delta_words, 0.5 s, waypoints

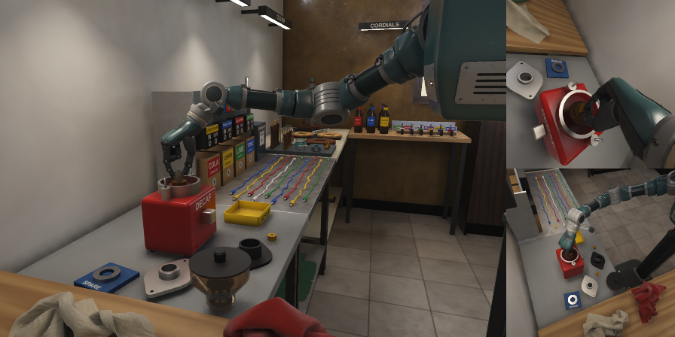R -200 240 931, -1 100 0, -93 -1 -36, 10, tips 15 30 124, 15 64 126, 7 45 63, -10 43 56, -22 42 50. Base. Camera 1167, 0 25 97, 100 1 0

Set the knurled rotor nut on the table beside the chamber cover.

R right 33 up 20 away 6 tipaway 0 close 10t501515496i502486496m500500500r500500500l500500500 B500500500
